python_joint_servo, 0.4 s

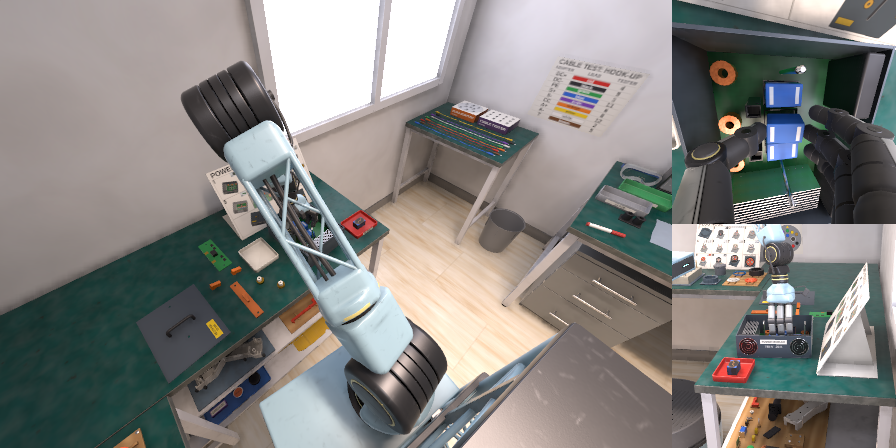R joints -13 44 -26 108 18 26 57, 716 -130 58, 9 -19 -98, 19 -96 20, 45, tips 0 -34 176, 30 41 178, 0 34 181, -30 41 178. Torso joints 480. Camera 7 159 862, 57 -38 -73, -55 -84 0
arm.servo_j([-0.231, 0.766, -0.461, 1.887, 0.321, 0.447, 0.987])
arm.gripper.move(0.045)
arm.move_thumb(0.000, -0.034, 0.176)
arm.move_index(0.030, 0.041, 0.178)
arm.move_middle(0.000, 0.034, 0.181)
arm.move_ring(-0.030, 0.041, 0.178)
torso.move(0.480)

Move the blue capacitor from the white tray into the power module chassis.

arm.servo_j([-0.223, 0.775, -0.453, 1.888, 0.326, 0.434, 0.983])
arm.gripper.move(0.031)
arm.move_thumb(0.000, -0.028, 0.174)
arm.move_middle(0.000, 0.027, 0.179)
arm.move_ring(-0.030, 0.041, 0.179)
